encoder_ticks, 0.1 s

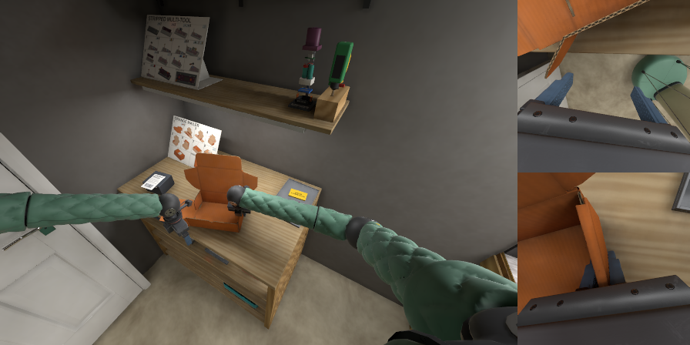R joints 43 23 -69 89 33 -85 78, 767 -27 21, 24 -8 -97, -32 -95 0, 16. L joints 80 48 -117 107 70 -60 15, 658 252 72, 0 0 -100, -78 -62 0, 100. Torso joints 945. Base. Camera 145 -10 852, 74 -12 -66, -16 -99 0
2535,2311,1264,3065,2420,1084,2941,16,2954,2595,716,3268,2846,1371,2219,100,945,0,0,2048

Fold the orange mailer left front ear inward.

2531,2311,1258,3060,2406,1094,2945,15,2946,2593,714,3262,2843,1376,2217,100,944,0,0,2048
